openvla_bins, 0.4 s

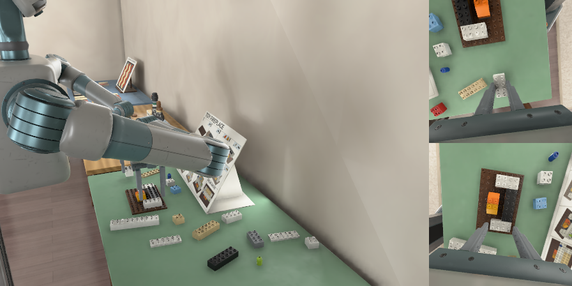R -228 188 1323, 1 94 34, 94 -12 33, 69. L -371 111 1561, 1 94 34, -94 12 -32, 30. Base. Camera 675, 0 -94 -34

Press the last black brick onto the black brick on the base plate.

164 134 83 128 168 142 58 140 121 110 128 83 111 41 128 128 128
